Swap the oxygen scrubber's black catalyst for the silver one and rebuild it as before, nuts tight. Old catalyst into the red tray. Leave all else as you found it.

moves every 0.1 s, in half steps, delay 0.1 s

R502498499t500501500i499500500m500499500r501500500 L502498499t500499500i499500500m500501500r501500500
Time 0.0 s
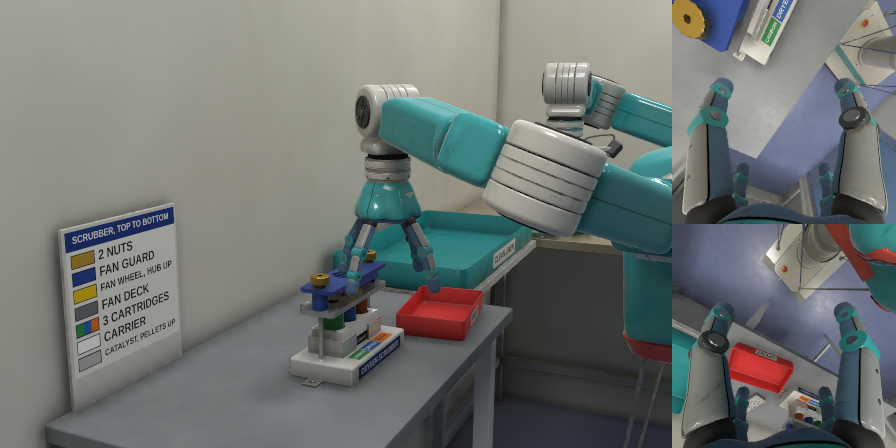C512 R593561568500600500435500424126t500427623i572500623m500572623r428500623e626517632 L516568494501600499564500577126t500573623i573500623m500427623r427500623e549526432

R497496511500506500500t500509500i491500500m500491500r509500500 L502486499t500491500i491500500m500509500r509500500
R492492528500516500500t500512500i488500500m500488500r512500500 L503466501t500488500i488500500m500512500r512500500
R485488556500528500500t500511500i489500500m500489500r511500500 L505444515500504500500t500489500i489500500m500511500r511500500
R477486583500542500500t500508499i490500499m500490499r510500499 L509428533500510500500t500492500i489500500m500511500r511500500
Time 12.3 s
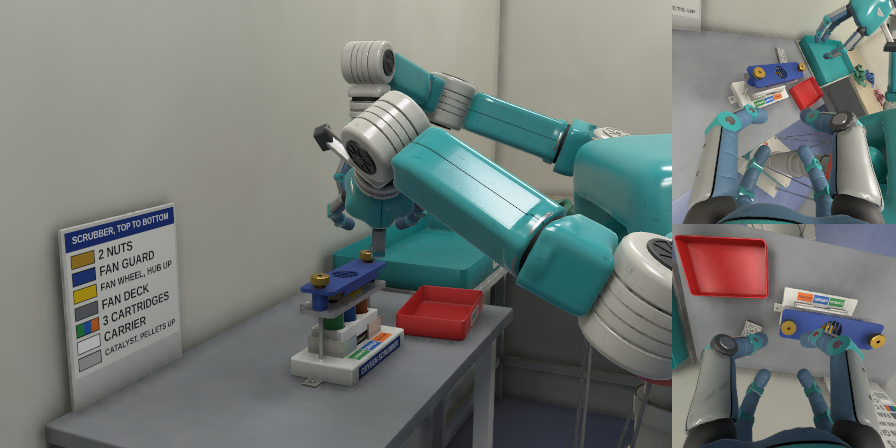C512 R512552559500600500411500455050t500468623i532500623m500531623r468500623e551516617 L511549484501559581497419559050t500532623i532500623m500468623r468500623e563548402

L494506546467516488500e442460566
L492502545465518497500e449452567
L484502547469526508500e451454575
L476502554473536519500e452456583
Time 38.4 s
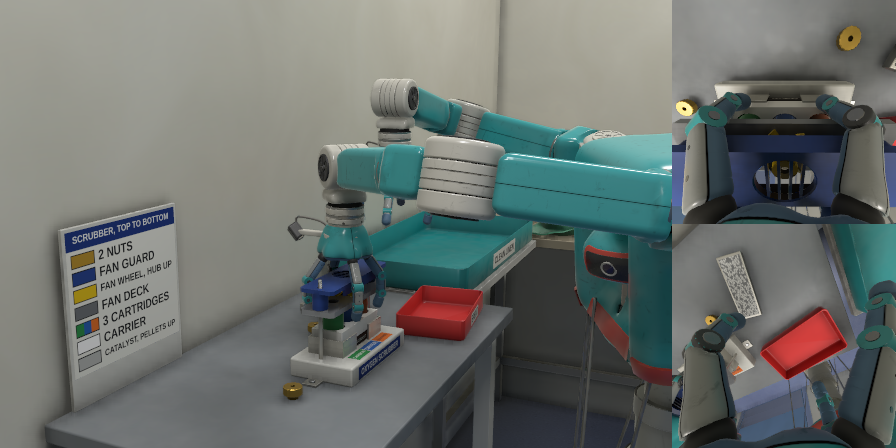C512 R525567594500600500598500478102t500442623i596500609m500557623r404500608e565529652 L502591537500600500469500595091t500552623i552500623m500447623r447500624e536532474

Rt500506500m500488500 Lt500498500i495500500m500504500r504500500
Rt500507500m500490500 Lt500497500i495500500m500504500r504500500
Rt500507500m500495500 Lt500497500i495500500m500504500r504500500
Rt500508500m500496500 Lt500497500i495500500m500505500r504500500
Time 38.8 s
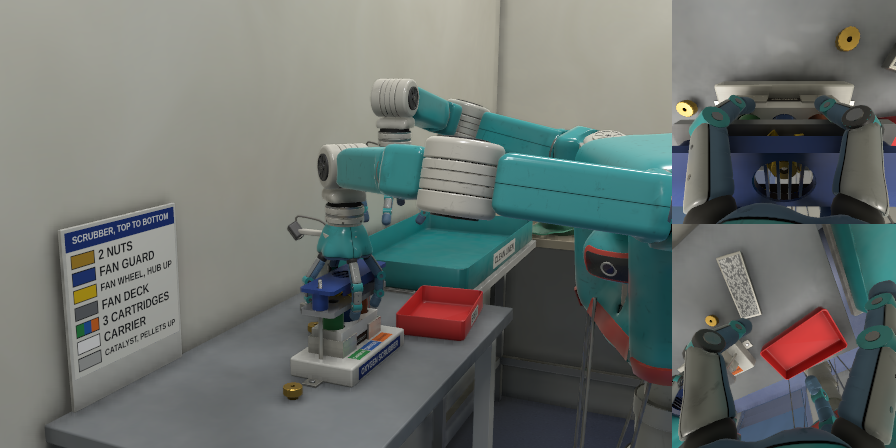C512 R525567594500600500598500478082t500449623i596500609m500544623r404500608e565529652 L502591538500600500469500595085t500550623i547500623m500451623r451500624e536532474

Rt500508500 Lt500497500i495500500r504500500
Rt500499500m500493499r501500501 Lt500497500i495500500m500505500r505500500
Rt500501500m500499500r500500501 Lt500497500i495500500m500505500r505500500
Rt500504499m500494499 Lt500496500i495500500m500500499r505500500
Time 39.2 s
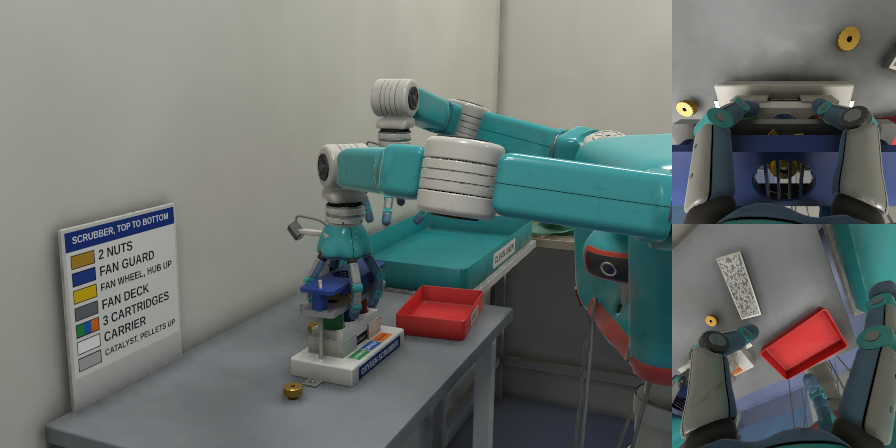C512 R525567594500600500598500478072t500455623i596500609m500540623r404500608e565529652 L502591538500600500469500595077t500546623i542500623m500455623r456500624e536532474

Rt500504500m500502501 Lt500495500i495500500m500499500r500500499
Rm500502500 Lt500495500i495500500r499500500
Rr499500499 L502490499t500498500i495500500
Rm500502500r498500498 L502478499t500497499i496500499m500505499r505500499
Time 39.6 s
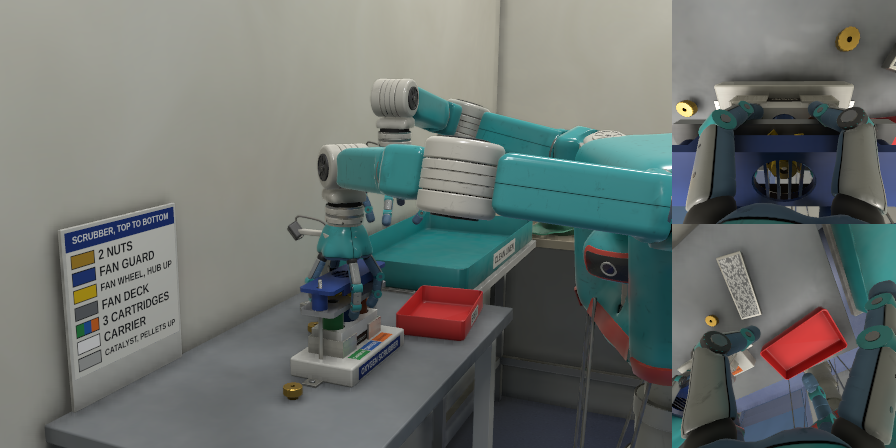C512 R525567594500600500598500478069t500458623i596500609m500540623r405500610e565529652 L502591538500600500469500595073t500542623i537500623m500455623r456500623e536532474

L503466501t500491498i487500496m500516497r517500497
L503460501t500484496i478500493m500526494r527500493
L502458499t500482496i476500492m500526494r527500493
L502460499i479500493m500521495r523500494
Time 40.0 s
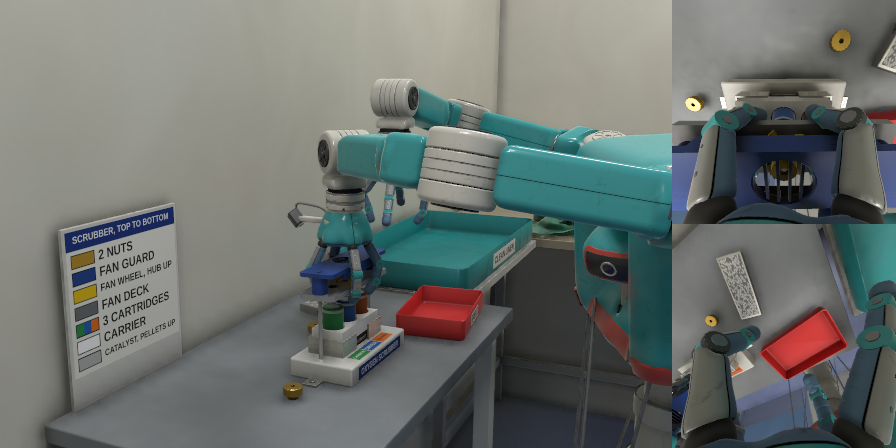C512 R525567594500600500598500478070t500458623i596500609m500541623r405500610e565529652 L502585538500600500469500595062t500538622i532500622m500463621r463500622e537529474

L502460499m500518496r520500495
L504460499
L504462499i481500494
L502464499
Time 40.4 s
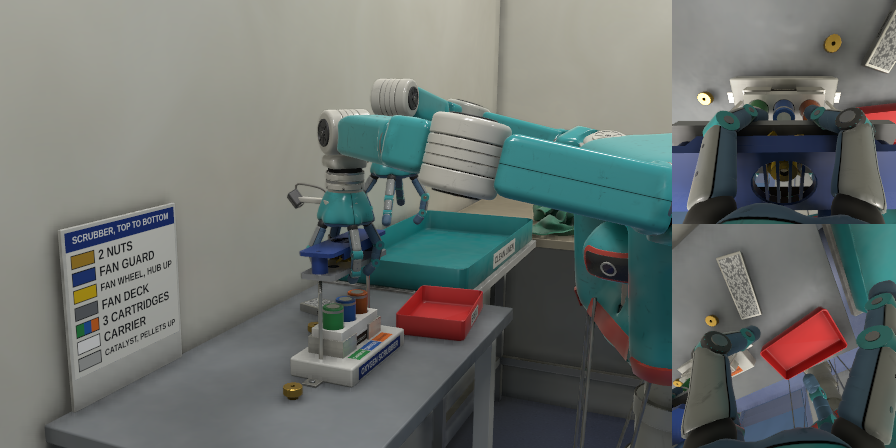C512 R525567594500600500598500478070t500458623i596500609m500541623r405500610e565529652 L502578537500600500469500595060t500537622i531500621m500463621r464500621e537526474

L503472501
hold
hold
L502496499
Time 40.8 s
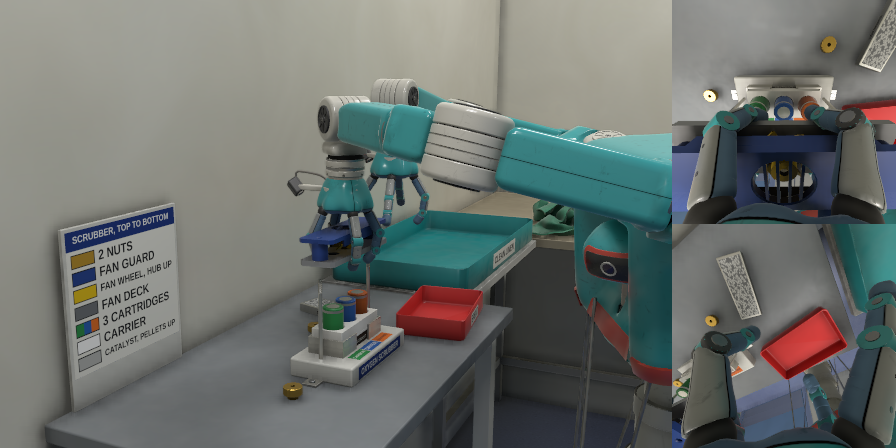C512 R525567594500600500598500478070t500458623i596500609m500541623r405500610e565529652 L502574538500600500469500595060t500537622i531500621m500463621r464500621e538523475

hold
L501486497i481501494r520501495
L500472494i481501494r520501495
R499496490 L494466477i481502494r520502495
R491496473 L484476453i481502494m499518496r520502495
R481496447 L474486422i481502494m499518496r520502495
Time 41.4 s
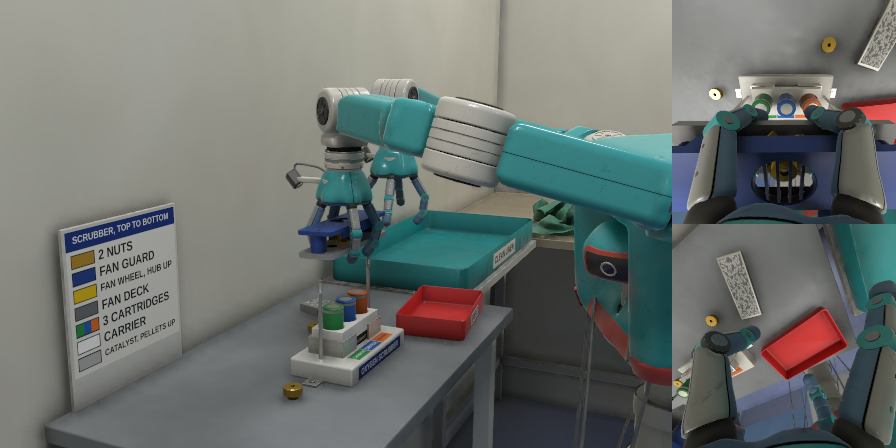C512 R525567594500600500598500478070t500458623i596500609m500541623r405500610e565529651 L502570536500600500469500595060t500537622i531500621m500463621r464500621e538521473

R470498421 L464494398i481502494m499518496r520502495
R462496403498500501500 L461494387499498498500i481502494m499518496r520502495
R459496394 L462496384i481502494m499518496r520502495
R457496390 L461494387500500500500i481502494m499518496r520502495
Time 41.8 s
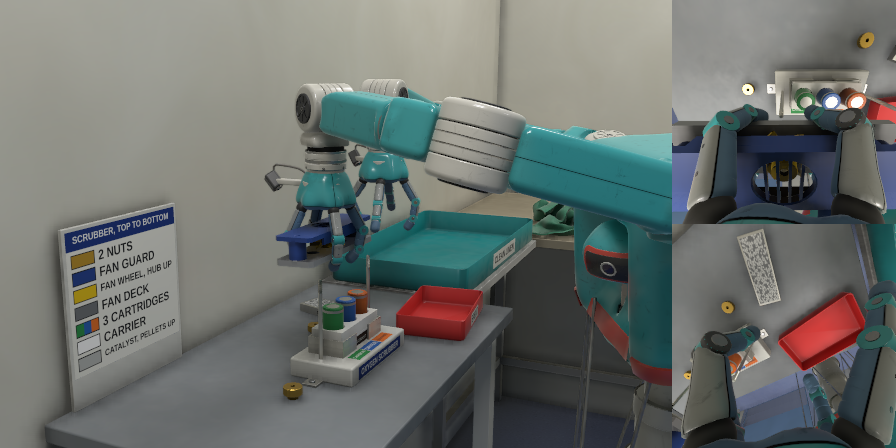C512 R518567578500600500598500478070t500458623i596500609m500541623r405500610e555530638 L494569515500600500468500595060t500537622i531500621m500463621r464500621e538521458

R457496388 L460496385i481503494m499518496r520503495
R459496387e471488381 L461494389i481503494m499518496r520503495
R459498394e481490380 L465494394i481503494m499518496r520503495
R466506410e491494396 L471494411i481503494m499518496r520503495
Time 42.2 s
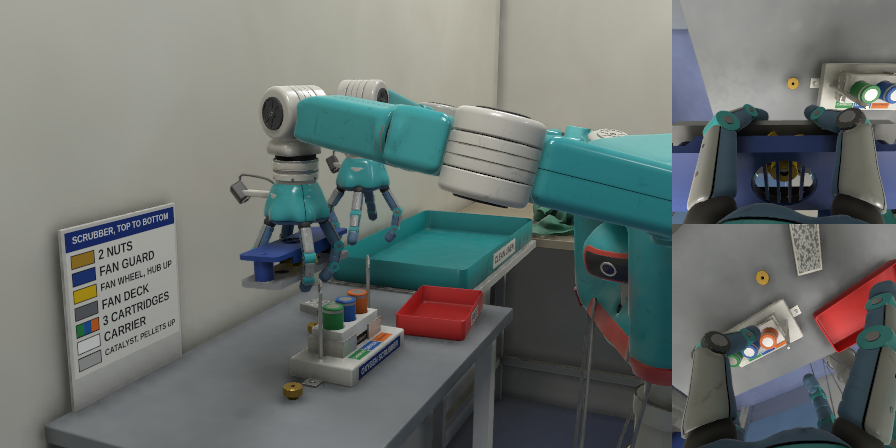C512 R509567554501600500598499478070t500458623i596500609m500541623r405500610e547528614 L485569491501600500468500595060t500537622i531500621m500464621r464500621e540523444

R476520432e498506425 L479496435i482503494m499518496r520503495
R485544461498500501500 L488496464t500485496i482503494m499518496r520503495
R493576485 Li482503494m499518496r520503495
R499594498 L501492497i481504494m499518496r520504495
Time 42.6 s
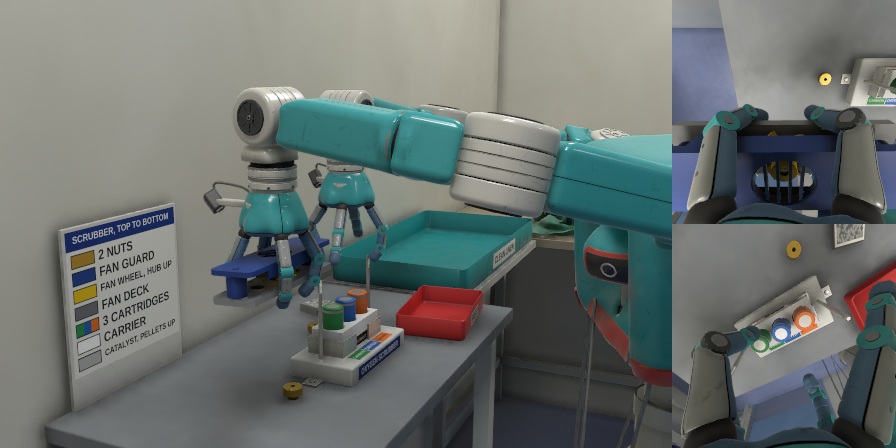C512 R503572539501600500598499479070t500458623i596500609m500541623r405500610e546530596 L480569476501600500468500595060t500537622i531500621m500464621r464500621e541524438

R503596501 L503494501i482504494m499518496r520504495
R502580499 Li482504494m499518496r520504495
R502556499 Li482504494m499518496r520504495
R503532501 Li482504494m499518496r520504495
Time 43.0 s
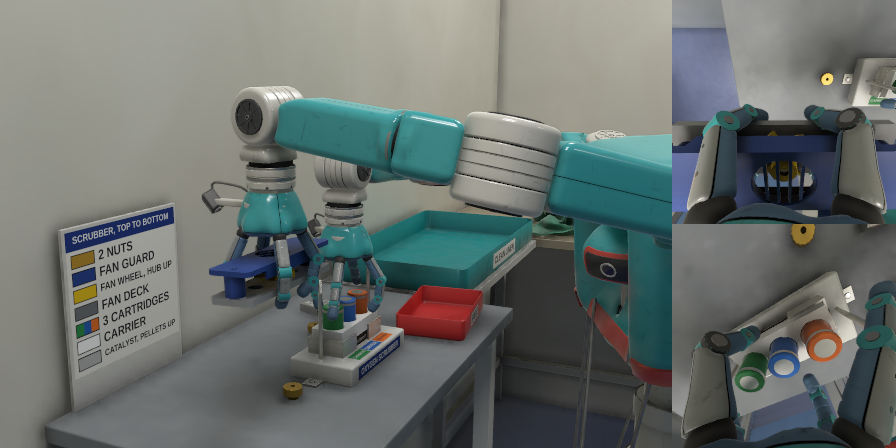C512 R502592539501600499598499479070t500458623i596500609m500541623r405500610e545541597 L480569475501600500468500595060t500537622i531500621m500464621r464500621e541524438

R503510501 Li482504494m499518496r520504495
Li482504494m499518496r520504495
R502496499 Li482504494m499518496r520504495
Li482504494m499518496r520504495
Rt500505500m500495500 Li482504494m499517496r520504495
R504498499 Li482504494m499517496r520505495
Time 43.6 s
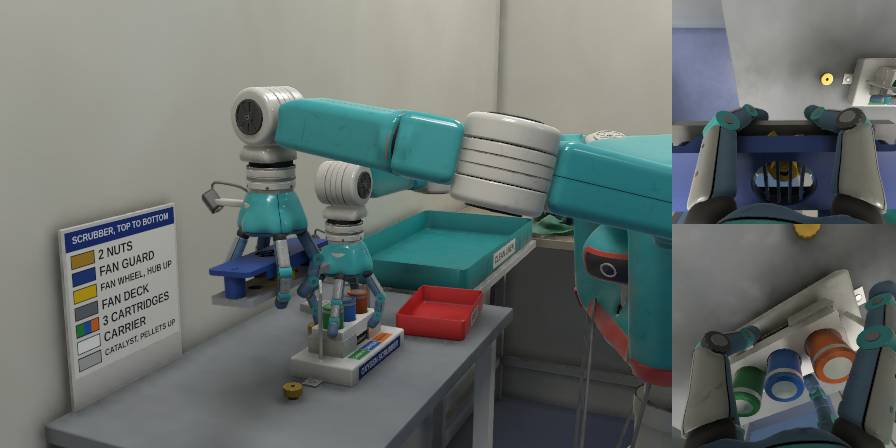C512 R502597539500600499598499479070t500458623i596500609m500541623r405500610e545544597 L480569476501600500468500595060t500537622i531500621m500464621r464500621e541524438

R504498501503498501500t500505500m500495500 Li482505494m499517497r520505495
Rt500506500m500495500 Li482505494m499517497r520505495
Rt500506500m500495500 Li482505494m499517497r520505495
Rt500506500m500495500 Li482505494m499517496r520505495
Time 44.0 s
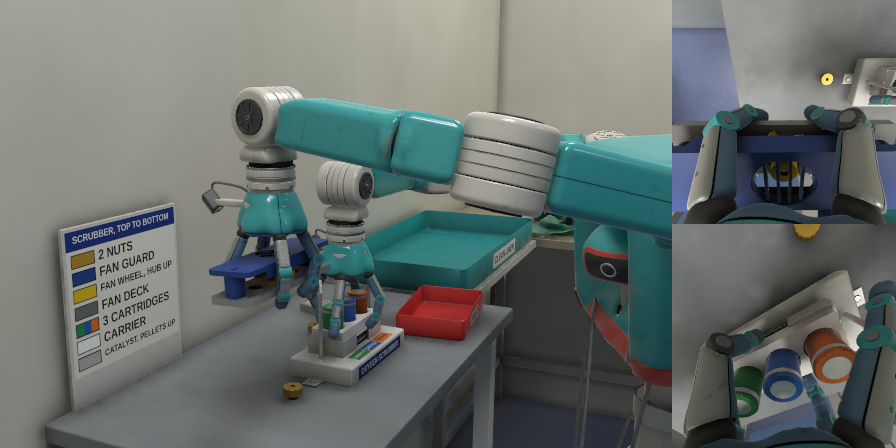C512 R502597539500600500598500480059t500464623i596500609m500537623r405500610e545544597 L480569476501600500468500595060t500537622i531500621m500463621r464500621e541524438

Rt500506500m500495500 Li482505494m499517496r520505495
Rt500500499m500495500 Li482505494m499517496r520505495
Rt500507498m500491498r499500499 Li482505494m499517497r520505495
R502498499t500518493i497500503m500476490r501500501 Li482505494m499517497r520505495
R502488499t500528487i495500504m500464481r503500503 Li482505494m499517497r520505495
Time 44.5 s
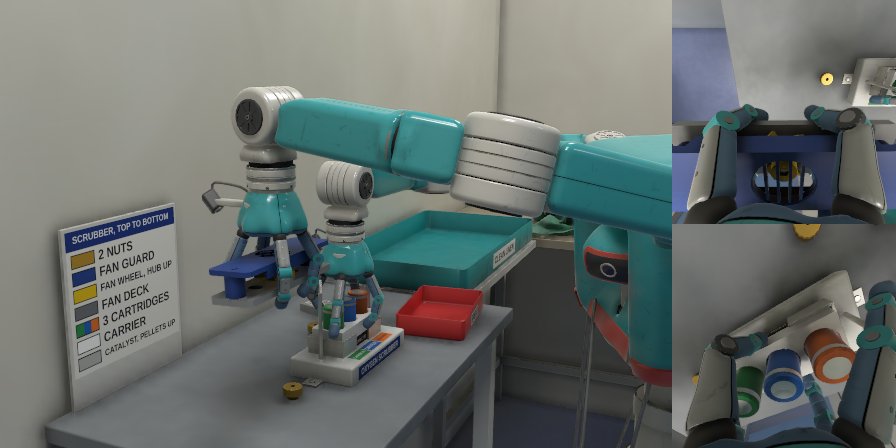C512 R502597539500600500598500479051t500468623i596500609m500532624r405500610e545544597 L480569476501600500468500595060t500537622i531500621m500463621r464500621e541524438

R502472499t500529485m500462478r506500504 Li482505494m499517497r520505495
R502444499t500529485i495500504m500462478r506500505e503466501 Li482505495m499517497r520505496
R504412499i495500504r505500504 Li482505495m499517497r520505496
R504392499t500528486i494500504r506500504 Li482505495m499517497r520505496
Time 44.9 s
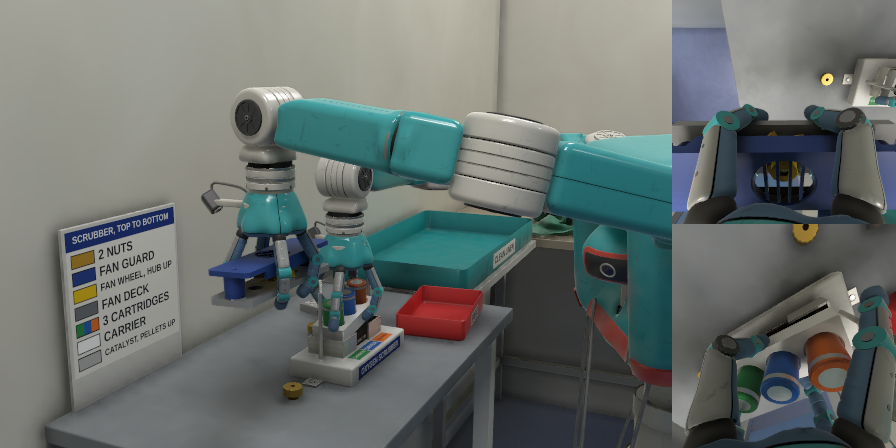C512 R502592539500600500598500479047t500471622i591500613m500531623r411500614e545541597 L480569476501600500468500595061t500537622i531500621m500463622r464500621e541524438

R504390499i494500504r504500503 Li482505494m499517497r520505495
R515406495i494500504 Li482505494m499517497r520506495
R537440484i494500503r502500501 Li482506494m499517497r520506495
R563468469i494500503r501500500e503482503 Li482506495m499517497r520506495
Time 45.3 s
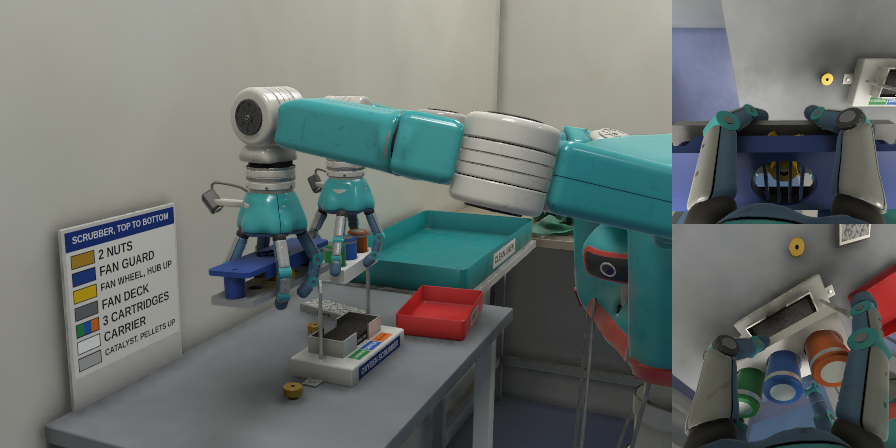C512 R503571538500600500598500480047t500471622i585500617m500531623r415500618e546529595 L480569475501600500468500595061t500537622i531500622m500463622r464500622e541523438

R591484455i495500503e504486505 Li482506495m499517497r520506495
R599504450i495500503r502500501 Li482506495m499517497r520506495
R593528455r505500502 Li482506494m499517497r520506495
R568554465 Li482506494m499517497r520506495
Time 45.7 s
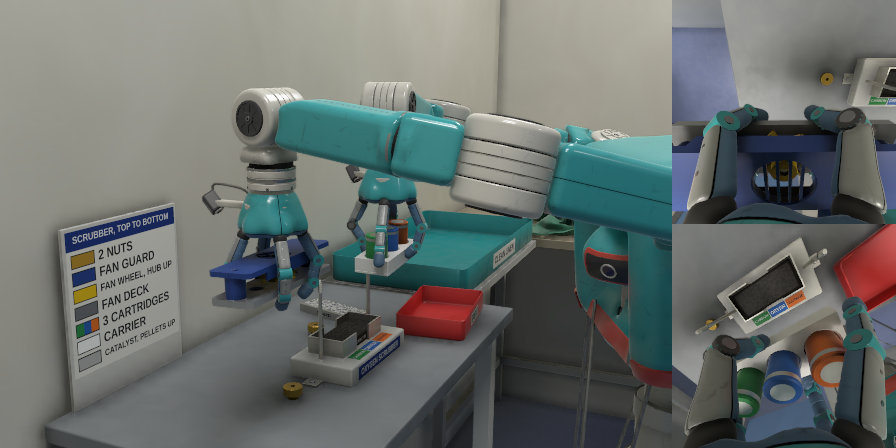C512 R520568530500600500598500479047t500471622i579500621m500531623r417500618e546527595 L480569476501600500468501595061t500537622i531500622m500463622r464500622e541524438

R540590481 Li482506494m499516497r520506495
R516610492m500461478r504500502 Li482506495m499516497r520506495
R506614498 Li482506495m499516497r520506495
R504596501e499550503 Li482506495m499516497r520506495
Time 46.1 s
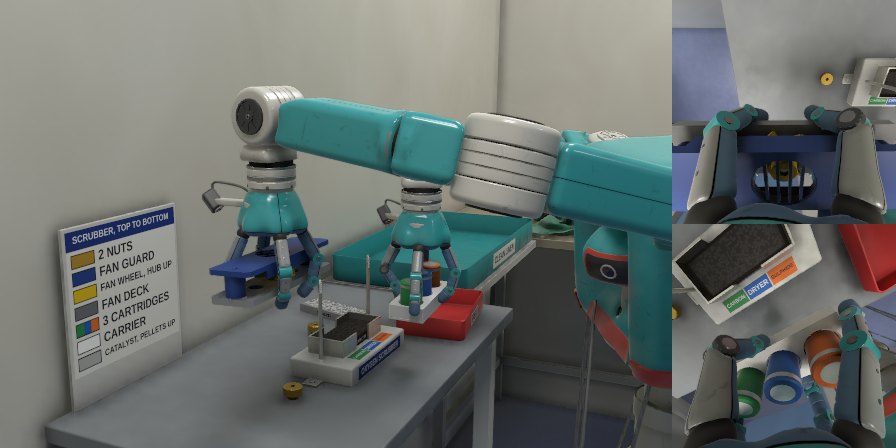C512 R530586524500600500598500479047t500471622i576500622m500531623r422500620e545537595 L480569476501600500468500595061t500537622i531500622m500463622r464500622e541524438

R504570501 Li482506494m499516497r520506495
R502538499 Li482506494m499516497r520506495
Li482506494m499516497r520506495
R500498500 Li482506495m499516497r520506495
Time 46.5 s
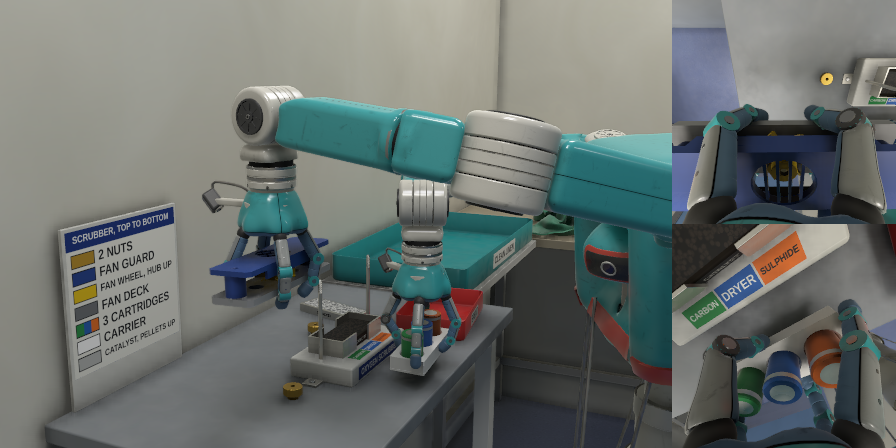C512 R530603524500600500598500480047t500471622i576500622m500531623r424500622e545546595 L480569475501600500468500595061t500537622i531500622m500463622r464500622e541523438

Li483506495m499516497r520506495
Li483506495m499516497r520506495
R503502501 Li482506495m499516497r520506495
R502514499 Li482507495m499516497r520507495
R502522499 Li482507495m499516497r520507495
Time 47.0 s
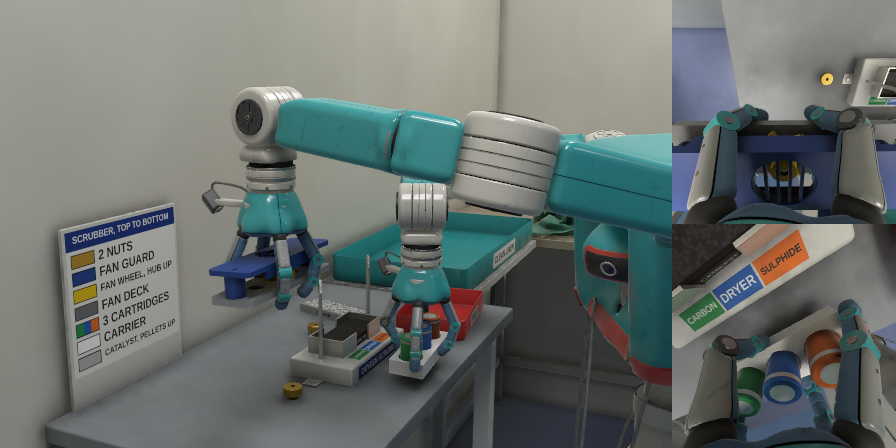C512 R530604525500600500598500480047t500471622i576500622m500531623r424500622e545546595 L480569476501600500468500595061t500537622i531500622m500463622r464500622e541523438

R502522499 Li482507494m499516497r520507495
R503514501 Li482507494m499516497r520507495
R503504501 Li482507494m499515497r520507495
Li483507495m499515497r520507495
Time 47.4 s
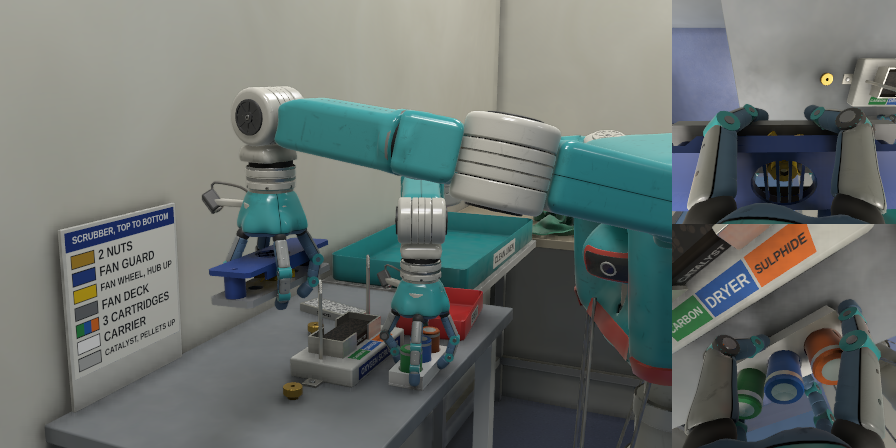C512 R530609525500600500598500479047t500471622i576500622m500531623r424500622e545549595 L480569476501600500468500595061t500537622i531500622m500463622r464500622e541523438

Li483507495m499515497r520507495
R502498499 Li483507495m499515497r520507495
R502500499t500515495m500478492 Li483507494m499515497r520507494
Rt500499500m500499500 Li483507494m499515497r520507494
Rt500498500m500501500 Li483507495m499515497r520507495
Rt500498500m500502500 Li483507494m499515497r520507495
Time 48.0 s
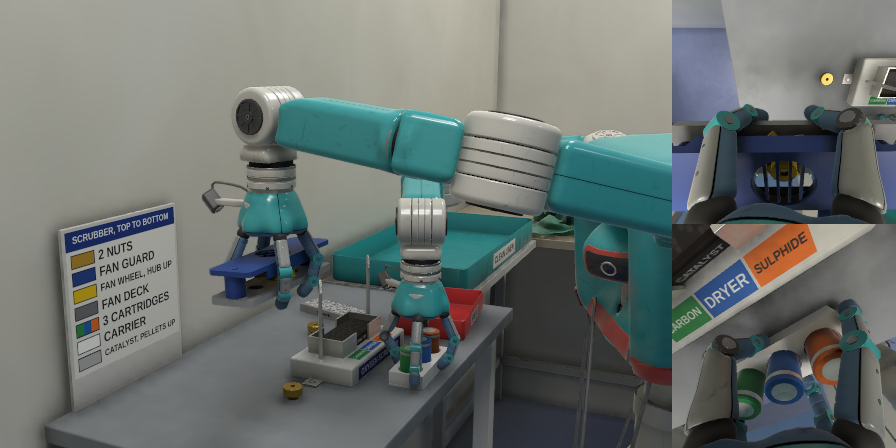C512 R530609524500600500598500480049t500469623i576500622m500532623r425500622e545550595 L480569476501600500468500595061t500537622i531500621m500463622r464500621e541523438

R502488499t500497500m500503500 Li483507494m499515497r520507495
R503468501t500492500i506500497m500507500r494500497 Li483507494m499515497r520507495
R503440501t500490500i511500494m500509500r487500493 Li483507495m499515497r519507495
R502412499t500493500i514500491m500506500r486500492 Li483507495m499515497r519507495
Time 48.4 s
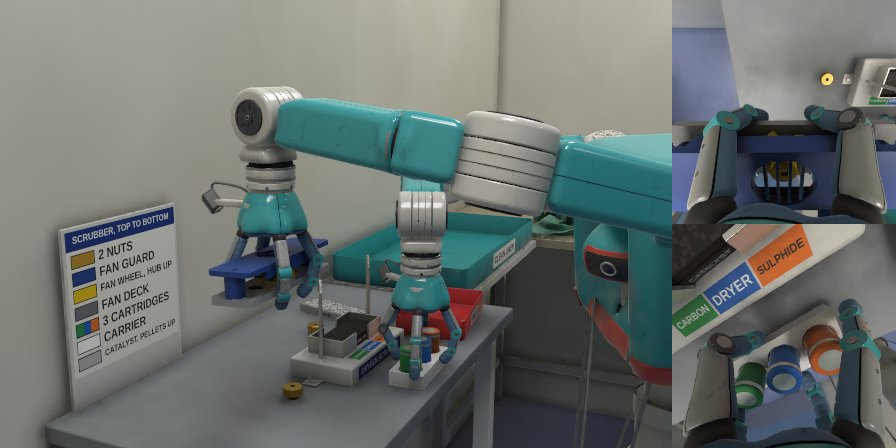C512 R530605525500600500598500480060t500464623i578500621m500537623r422500621e545548595 L480569476501600500468500595061t500537622i531500621m500463622r464500621e541523438

R502388499i513500491r487500492 Li483507495m499515497r519507495
R501378502i510500492r490500493e503428497 Li483507495m499515497r519507495
R492384507i507500494r493500494 Li483508495m499515497r519508495
R473394515i505500496 Li483508495m499514498r519508496
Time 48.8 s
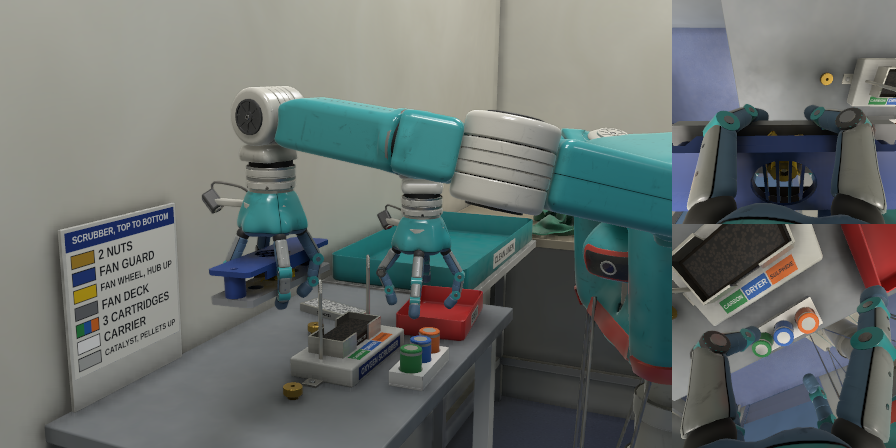C512 R530581525500600500598500479069t500459623i592500612m500541623r407500611e545536595 L480569476501600500468500595061t500537622i531500621m500463622r464500621e541523438

R446424528500502500500r497500497 Li483508495m499514498r519508496
R419452541r498500498 Li483508495m499514498r519508496
R407478550r498500498 Lt500485495i483508495m499515497r520508495
R411492548 Li483508495m499515497r520508495
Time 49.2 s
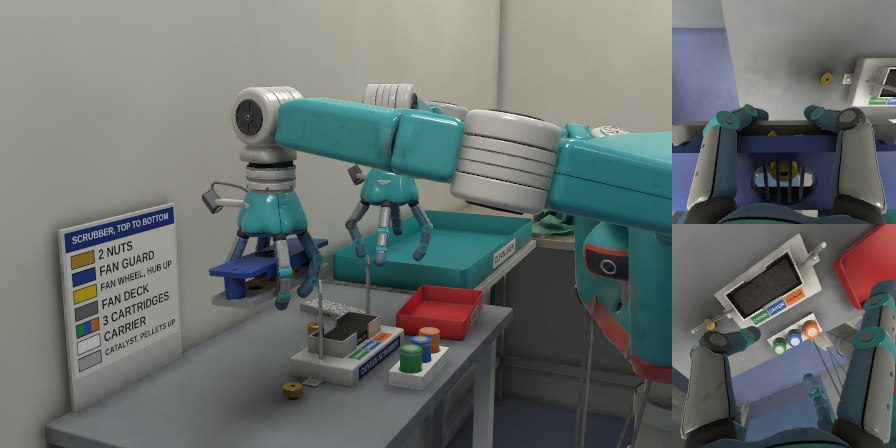C512 R516568532500600500598500479069t500459623i597500608m500541623r407500611e546527596 L480569476501600500468500595061t500537622i531500622m500463622r464500622e541523438

R432514535r498500498 Li483508495m499515497r520508495
R458540520r496500496 Lt500485496i483508495m499515497r520508495
R482570510 Li483508495m499515497r520508495
R495596504e494552513 Li483508495m499515497r520508495
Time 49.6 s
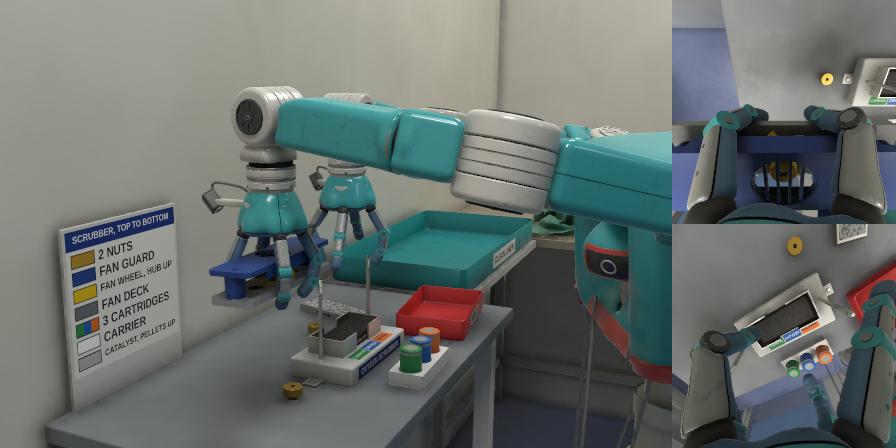C512 R503574539500600500598500479069t500459623i596500608m500541623r408500612e546530595 L480569475501600500468500595061t500537622i531500622m500463622r464500621e541523438

R500606500e495556510 Li483508495m499514497r520508495
R502602499e499554511 Li483508495m499514497r520508495
R504580499498500501500 Li483508495m499514497r520508495
R504558499 Li483508495m499514497r520508495
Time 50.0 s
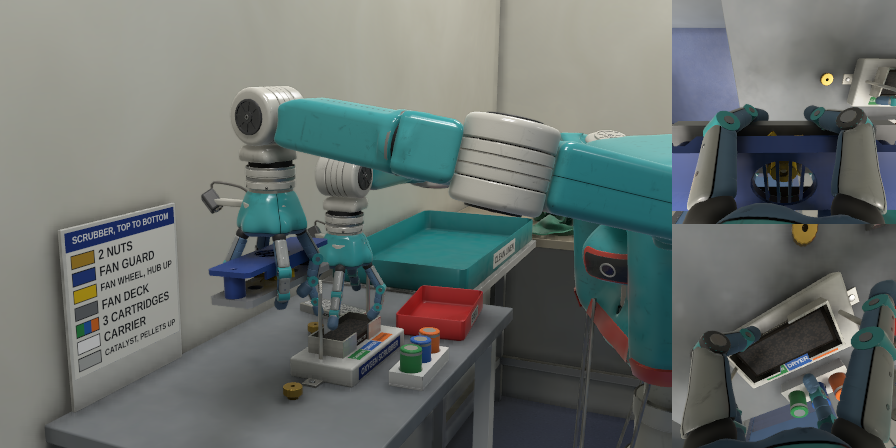C512 R502596539500600500598500479069t500459623i596500608m500541623r408500612e545541597 L480569476501600500468500595061t500537622i531500622m500463622r464500621e541524438

R502534499 Li483508495m499514497r520508495
Li483508495m499514497r520508495
R503498501 Li484508495m499514498r520508495
Li484508495m499514498r520508495
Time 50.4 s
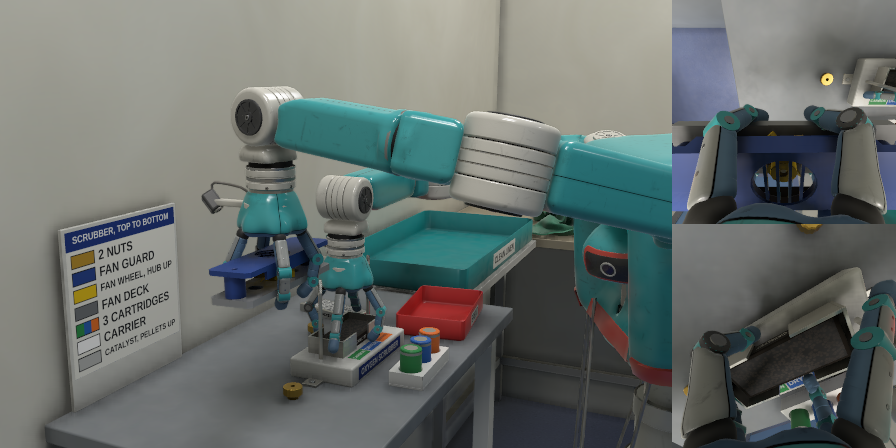C512 R502603539500600500598500479069t500459623i596500608m500541623r408500612e545546597 L480569476501600500468500595061t500537622i531500622m500463622r464500621e541523438

R502498499 Li484508495m498514498r520508495
Rt500505500m500495500 Li484508495m498515497r520508495
R502496499 Li484508495m498515497r520508495
Rm500495500 Li484508495m498515497r520508495
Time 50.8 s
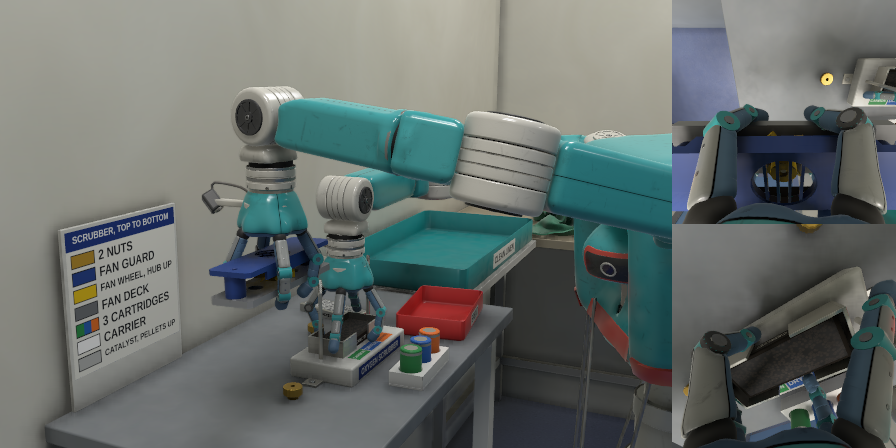C512 R502603539500600500598500479065t500461623i596500608m500540623r408500612e545547597 L480569476501600500468500595061t500537622i531500622m500463622r464500621e541524438

Rt500504500m500495500 Li484508495m498514497r520509495
Rt500504500m500495500 Li484508495m498514497r520509495
Rt500504500m500495500 Li484508495m498514497r520509495
Rt500504500m500495500 Li484508495m498514498r520509495
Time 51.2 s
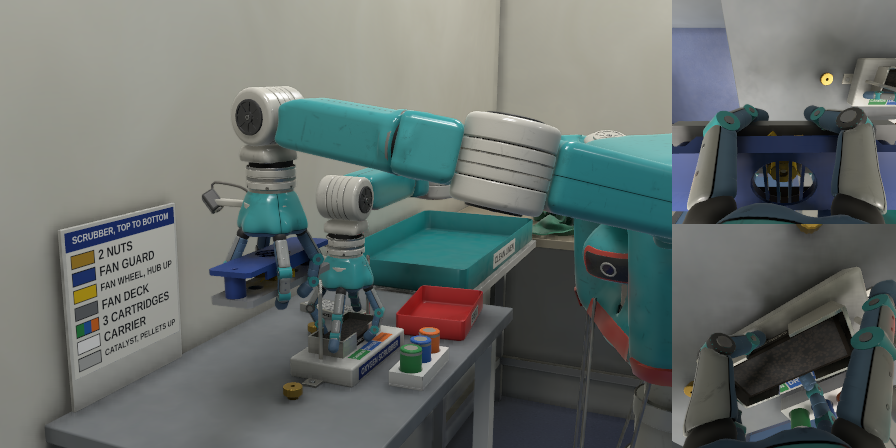C512 R502603539500600500598500479054t500466623i596500608m500534623r408500612e545546597 L480569476501600500468500595061t500537622i531500621m500463622r464500621e541523438

Rt500504500m500495500 Li484508495m498514498r520509495
Rt500504499m500493498 Li484508495m498514498r520509495
Rt500515495i498500502m500478491r498500498 Li484508495m498514497r520509495
R503488501t500525489i495500504m500465482r501500501 Li484508495m498515497r520509495
R503470501t500527487i493500505m500462479r503500503 Li484508495m498515497r520509495
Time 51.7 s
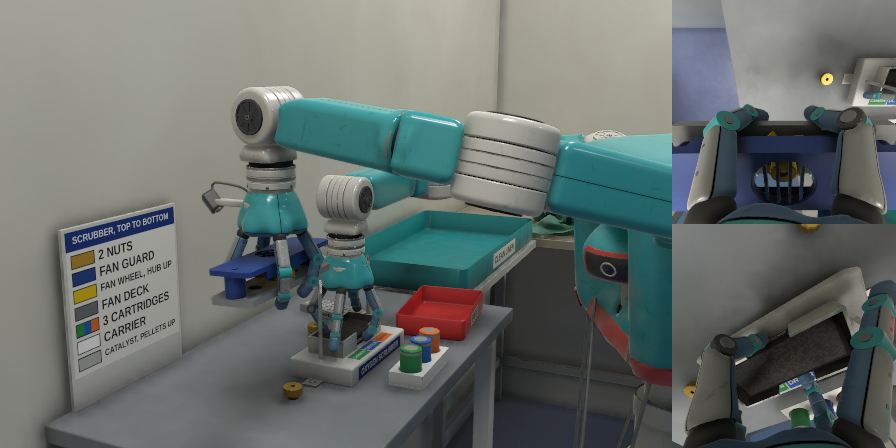C512 R502603539500600500598500479048t500469623i596500609m500531623r408500612e545546597 L480569476501600500468500595061t500537622i531500621m500463622r464500621e541523438

R503442501t500528486i494500505m500462478r504500503 Li484508495m498514497r520509495
R502412499t500527487i495500504r504500503 Li484508495m498514497r520509495
R502390499i494500504r504500503 Li484508495m498514497r520509495
R502380499r504500502 Li484508495m498514498r520509495
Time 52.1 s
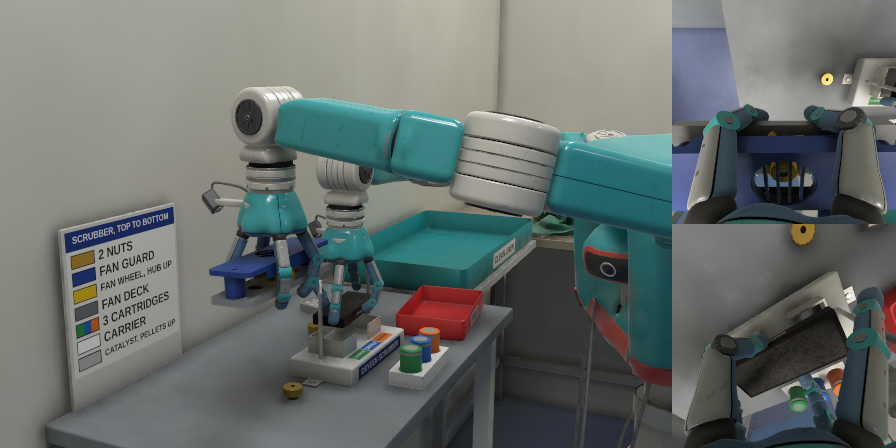C512 R502588539500600500598500478047t500470622i589500615m500530622r412500616e545541598 L480569476501600500468500595061t500537622i531500621m500463621r464500621e541523438

R509390508501498502500i495500503r502500502e508436497 Li484508495m498514498r520509495e500500500
R521418518501494502500i494500503 Li484508495m498514498r520509495
R540450539500490500500i494500503r504500502 Li484508495m498514497r520509495
R561476564499486498500 Li484508495m498515497r520509495
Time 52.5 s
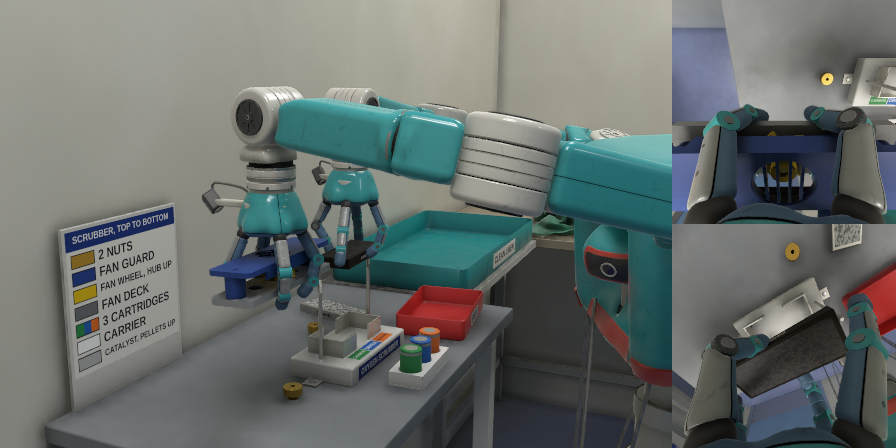C512 R505568541499600500598501481047t500470622i582500619m500530622r415500617e546529599 L480569475501600500468500595061t500537622i531500621m500463622r464500621e541524438

R580492583502482499500i495500503r503500502 Li484508495m498515497r520509495
R589496591500478500500i496500502r503500502 Li484508495m498514497r520509495
R591496592500476500500e534500615 Li484508495m498514497r520509495
R594498593502476499500r501500500e548482613 Li484508495m498514497r520509495
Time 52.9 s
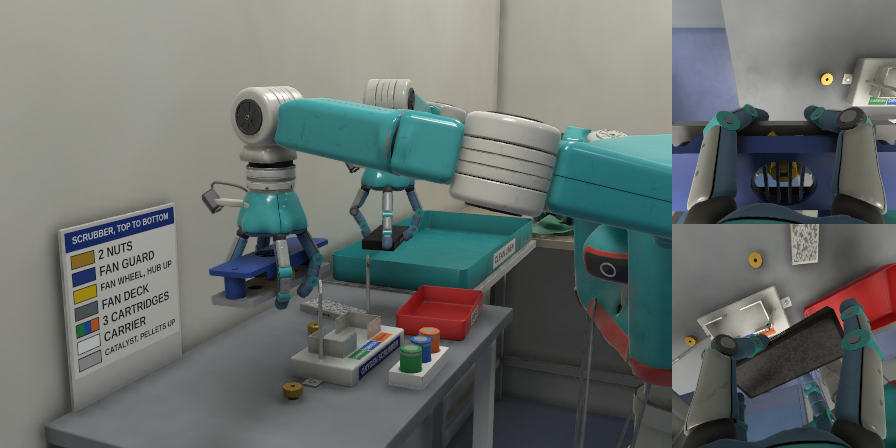C512 R522567559499600500600501495047t500470622i577500622m500530622r419500620e549529621 L480569476501600500468500595061t500537622i531500621m500463621r464500621e541524438

R594504593501478497500e556482608 Li484508495m498514497r520509495
R591512590499478498500e561500602 Li484508496m498514498r520509495
R576536576499480498500r502500501e555518585 Li484508496m498514498r520509495
R554568556499486498500e543532562 Li484508496m498514498r520509495
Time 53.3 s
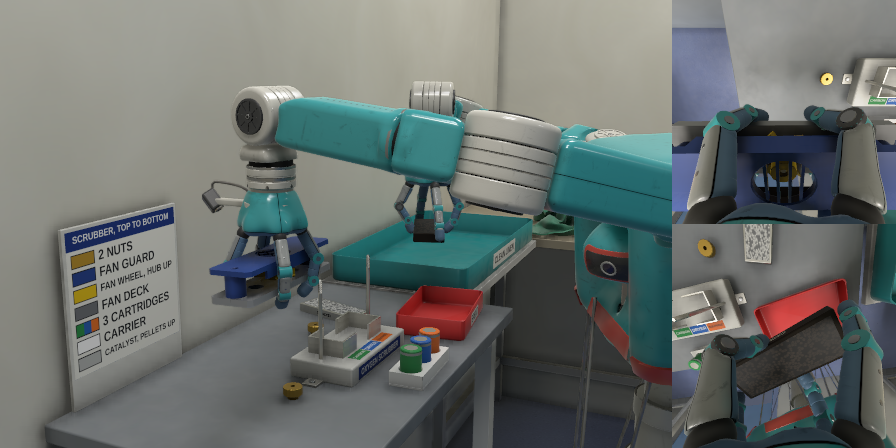C512 R541569579499600500599501512047t500470622i575500622m500530622r420500620e560527645 L480569476501600500468500595061t500537622i531500622m500463622r464500621e541523438

R531590530 Li484508495m498514497r520509495
R514606512 Li484508495m498515497r520509495
R504598501 Li484508495m498515497r520509495
R504572499 Li484508495m498514497r520509495
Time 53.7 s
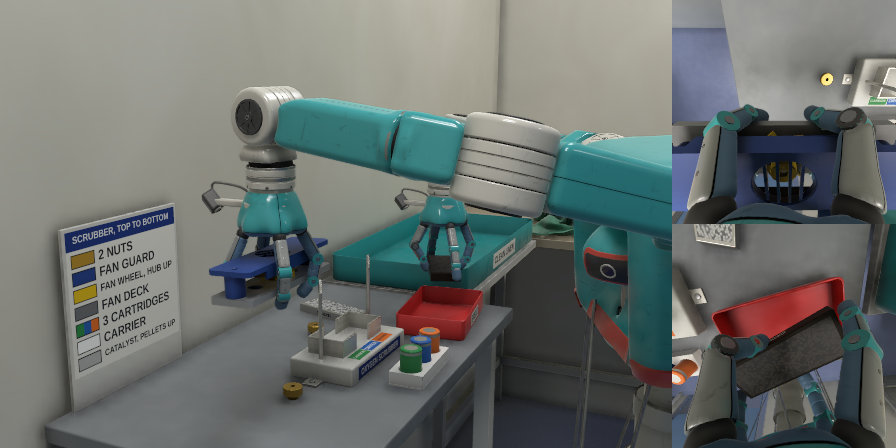C512 R547590584500600499599500517047t500470622i575500622m500530622r423500621e566536654 L480569476501600500468500595061t500537622i531500622m500463622r464500621e541524438

R502542499 Li484508495m498514497r520509495
R502516499 Li484508495m498514497r520509495
Li484508495m498514497r520509494
Li484508495m498514497r520509494
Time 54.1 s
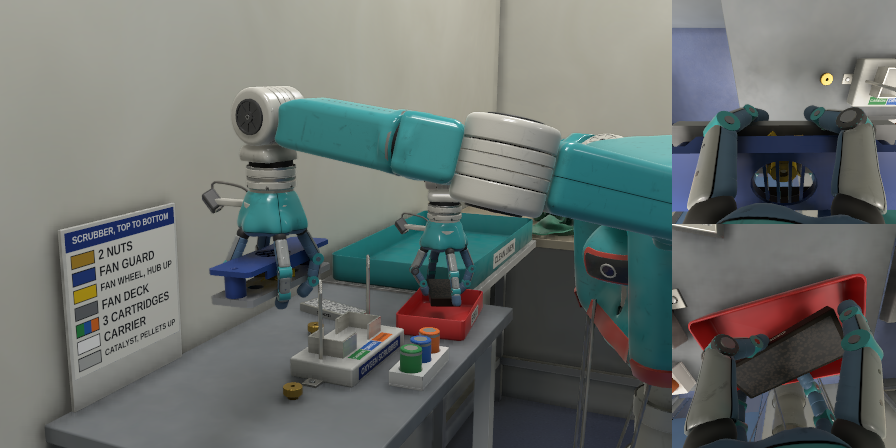C512 R547598584500600499599500517047t500470622i575500622m500530622r423500621e566543654 L480569476501600500468500595061t500537622i530500622m500463621r464500621e541524438

Li484508495m498514497r520509495
R500502500501498502500 Li484508495m498514497r519509495
R497516499 Li484508495m498514497r519509495
R499530498502498499500 Li484508495m498514497r519509495
R500538500 Li484508495m498514497r519509495
